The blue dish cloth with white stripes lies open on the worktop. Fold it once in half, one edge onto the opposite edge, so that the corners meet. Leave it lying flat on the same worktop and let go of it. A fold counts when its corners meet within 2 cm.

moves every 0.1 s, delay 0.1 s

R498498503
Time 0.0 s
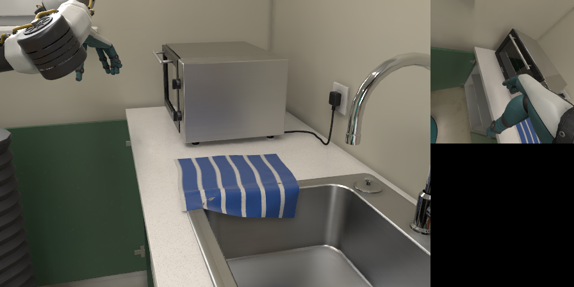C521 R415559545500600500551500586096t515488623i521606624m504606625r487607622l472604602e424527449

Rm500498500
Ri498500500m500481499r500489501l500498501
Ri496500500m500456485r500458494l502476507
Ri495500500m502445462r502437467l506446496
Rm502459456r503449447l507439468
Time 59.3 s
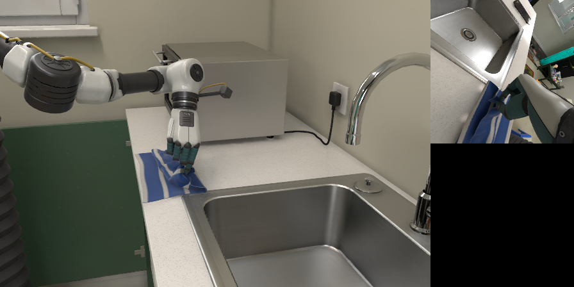C521 R483604481481597513515516402000t516540623i516555624m507544563r490543556l478542551e420544454

R483510487493508498500
R486510492491506493500
R490508495492504492500
R494505498495502494500
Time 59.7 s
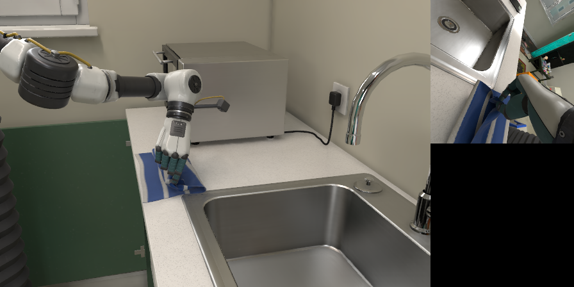C521 R477608475481598509503509400000t516540623i516555624m507544563r490543556l478542551e419542451

hold
hold
hold
Ri501492497
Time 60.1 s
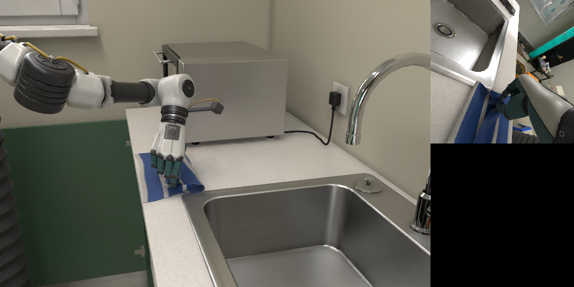C521 R476610475487599505501505400000t516540623i516555624m507544563r490543556l478542551e417544450

Rt500500499i500499499m499500502r500498502l500499501
Rt500490501i499509501m499499505r500499504l501498505
Rt500484501i499515501m500499507r500498509l501497507
Rt500485502l501498507
Ri499508501r500499505
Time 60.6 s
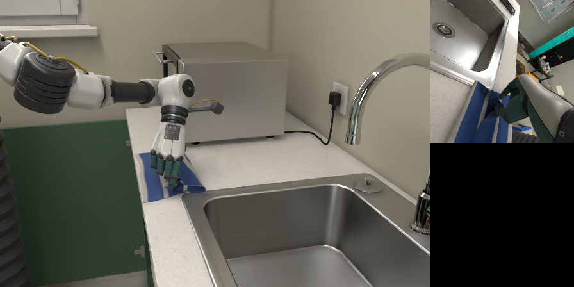C521 R476610475487599505501505400010t516529624i516565625m506543569r490541562l479539556e417544450

Rm500500502
Rm499500502r500500501l500500501
hold
Ri500499500m500500502
Rm500500502
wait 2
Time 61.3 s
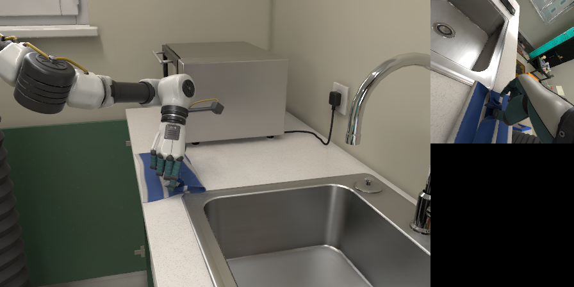C521 R476610475487599505501505400018t515523625i515570626m506543573r490541566l478539560e417544450

hold
hold
R498498500
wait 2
R499494500502501503500
R500491500505501508500
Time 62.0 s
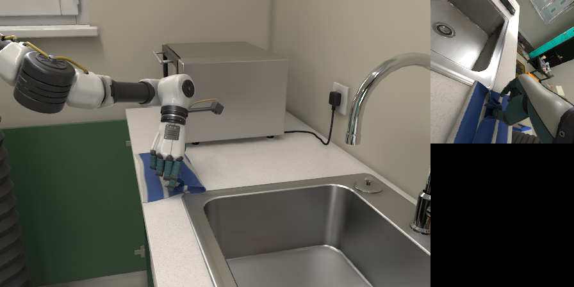C521 R476610475487599505501505400018t515523625i515570626m506543573r490541566l478539560e417544450

R501488500508501511500
R501486501511501512500
R501484505513501511500
R502484510513500509500t500495500i500505500
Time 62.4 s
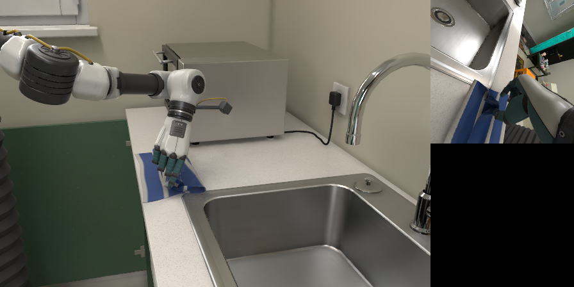C521 R476606475473595515498516401018t515523625i515570626m506543574r490541566l478539560e420539451

R503487521510498502500t500490500i500510500
R503491530505495494500t500496500i500504500
R502494531499493488500t500487500i500512500
R501495525496492486500t500496500i500503500
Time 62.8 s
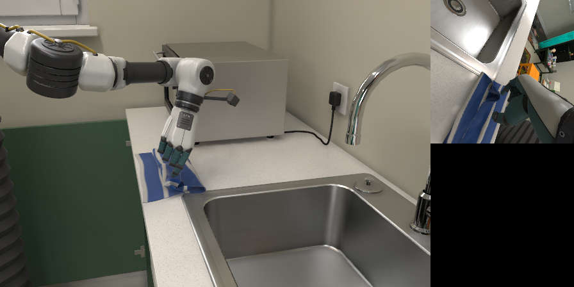C521 R478602483469591528501529404029t515516625i515578626m506543574r490541566l478539560e422538453

R500497520495492485500t500486500i500514500
R500498517495493485500t500496499i500504499
R499499516495494484500t500487499i500513499
R498499515496495483500t500492499i500508499
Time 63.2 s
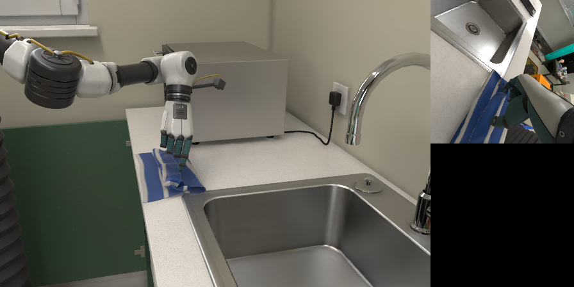C521 R479601492486597519517521404045t515506625i515589626m506543574r490541566l478539560e420544454

R498500515497497483500t500488500i500512500
R498501515498498483500t500496500i500504500
R499503516500500482500t500491499i501508499
R499504516501501482500
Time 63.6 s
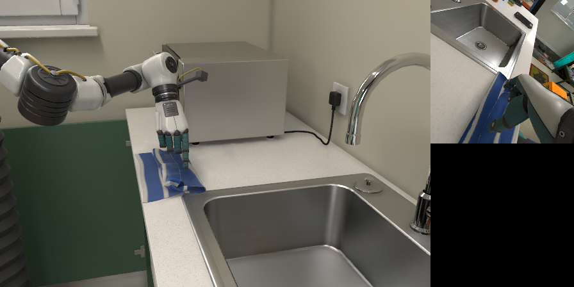C521 R480601498509599514526511404063t515494624i515601625m506543574r490541566l478539560e415553455

R499507516501502482500i500507498
R499510515500503483500
R499514511498502486500
R499513507497501490500
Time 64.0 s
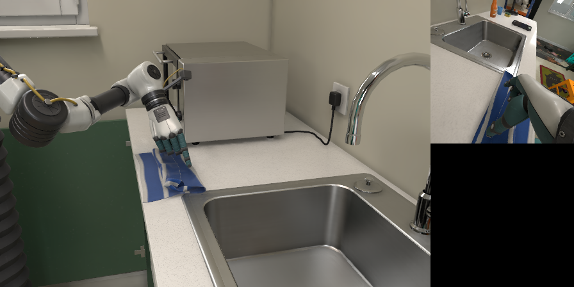C521 R481605505534593514525505403071t515488623i515605624m506543574r490541566l478539560e406568462

R499508503497501494500
hold
R500499500
hold
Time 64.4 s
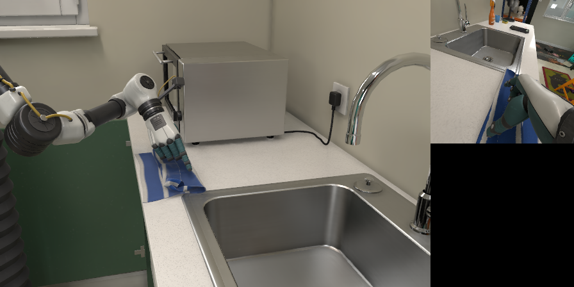C521 R481609506542590510524500403071t515488623i515605624m506543574r490541566l478539560e400574467

hold
R499501501
R498508501
R498512500501500500500
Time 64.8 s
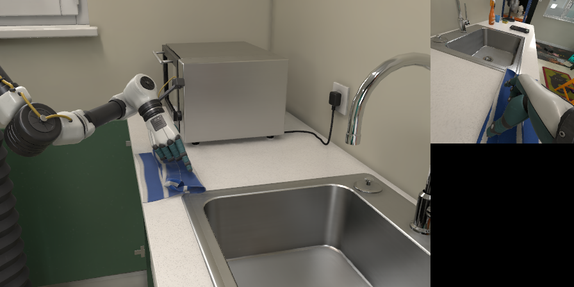C521 R481610506543590510524500403071t515488623i515605624m506543574r490541566l478539560e400575467

R498512500
R498508500
R499504501
R499502501
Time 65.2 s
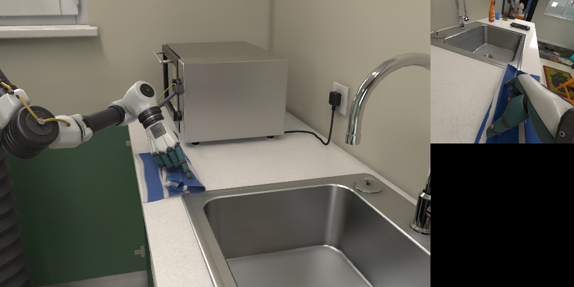C521 R481614506543590511524501403072t515488623i515606624m506543574r490541566l478539560e398576468

hold
R498501500
R497501500t499500500
R493501499
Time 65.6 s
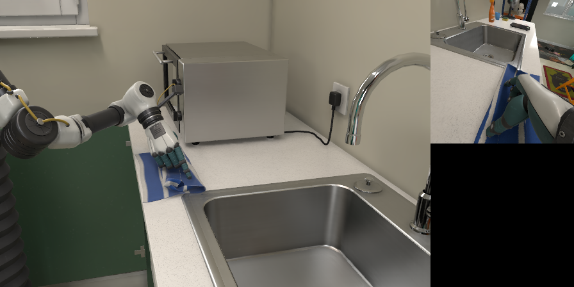C521 R480614506543590511524500403072t516488623i516606624m506543574r490541566l478539560e398576468

R488501499t498500500
R483501498t497500500
R480501497i498499500
R477501497
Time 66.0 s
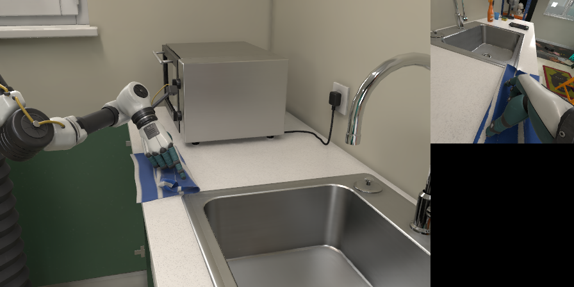C521 R476614505543590511524500403072t517488623i516606624m506543574r490541566l478539560e396577466

R475501497t497500499
R474501497t497500500
R473502497t497500500i498498501
R474502497
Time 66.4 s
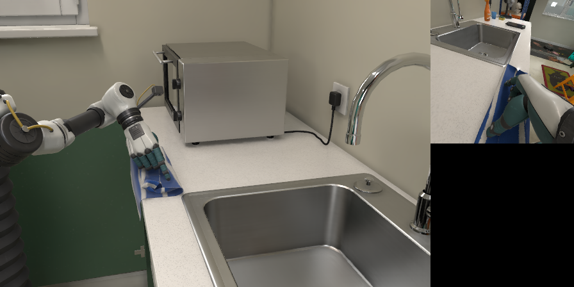C521 R466614504543590511524500403073t515487623i515606623m506543574r490541566l478539560e391578461

R475501497t497501500
R478501497
R481502498
R486502499
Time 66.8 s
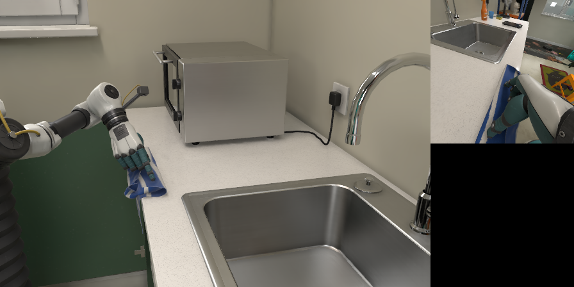C521 R457614503543589511524500403071t514487623i515604624m506543574r490541566l478539560e386579457

R490502500i498501499
R494502500t499501500
Ri498502499
hold
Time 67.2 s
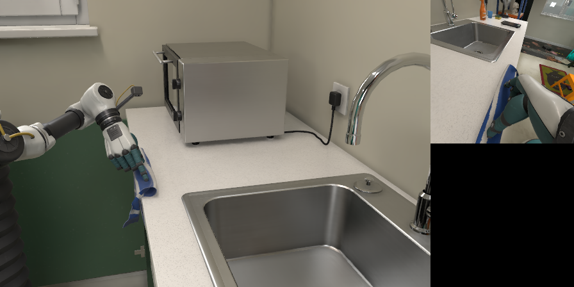C521 R453614502543590511524500403071t514487623i515603624m506543574r490541566l478539560e383580456

Rt499502501i498503499
hold
hold
Ri499501499
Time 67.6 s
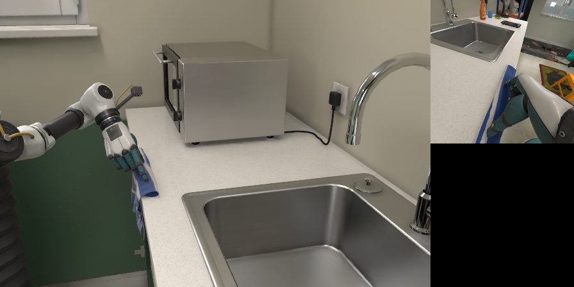C521 R453614502543590511524500403072t515488623i515606623m506543574r490541566l478539560e383580456

hold
hold
Ri499500500
Rt500502500
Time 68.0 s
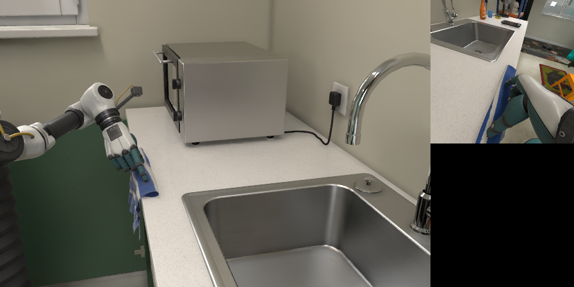C521 R453614502543590511524501403073t515487623i515607623m506543574r490541566l478539560e383580456

Ri499499500
Ri499499500
hold
Ri499498501
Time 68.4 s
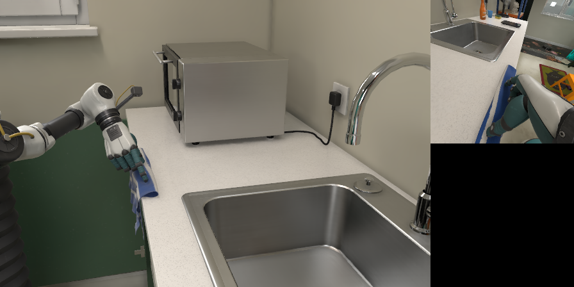C521 R453614502543590511524500403072t516488623i515607623m506543574r490541566l478539560e383580456

Ri499497501
R499501501i499496501
Rt498501500i499495501
Ri500494502
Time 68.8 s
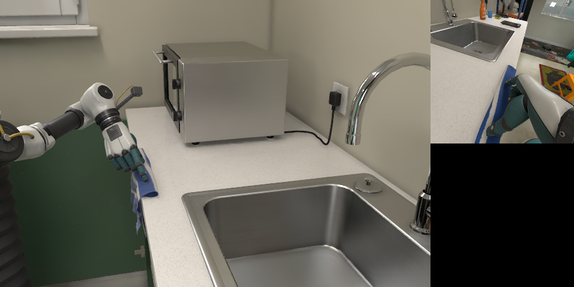C521 R453614502543590511524500403071t516488623i515606623m506543574r490541566l478539560e383580456

Ri500492502
Ri500491503
Rt498501500i499491503
Rt498502500i499491502
